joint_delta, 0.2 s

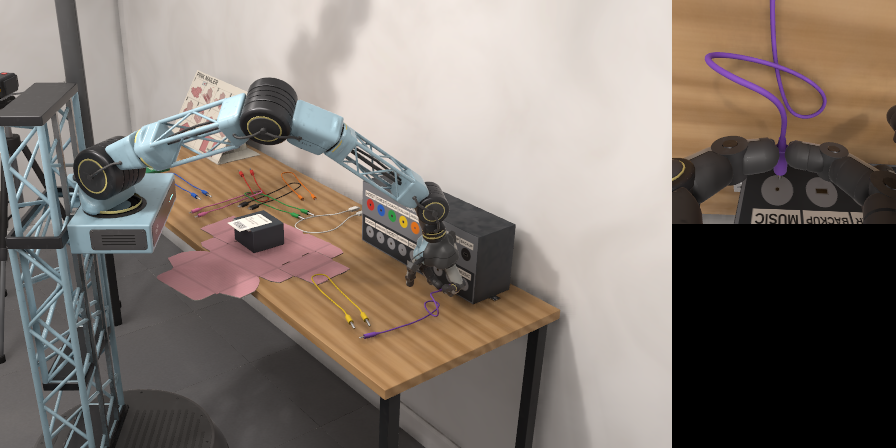R joints 26 62 32 76 -26 40 -121, 912 -63 56, 19 17 -97, -61 79 2, 4, tips 0 -16 158, 30 95 177, 0 11 161, -30 94 177. Torso joints 537. Base. Camera 611 -1929 1112, 1 91 -42, 100 -1 0

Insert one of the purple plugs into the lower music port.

R496501498495499504501496t500512493i500500500m500481487r500500500 B500500500
